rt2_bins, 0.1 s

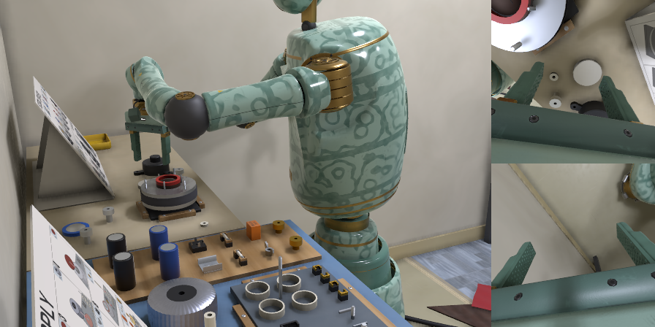R 34 -523 752, -2 -1 -100, 0 100 -1, 110. L 519 95 914, 1 0 -100, 91 -41 1, 76. Base. Camera 269 1375 1328, 1 -95 -32, -100 0 -3

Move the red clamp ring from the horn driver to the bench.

0 128 128 128 128 128 128 0 120 143 131 128 128 137 80 128 128 128
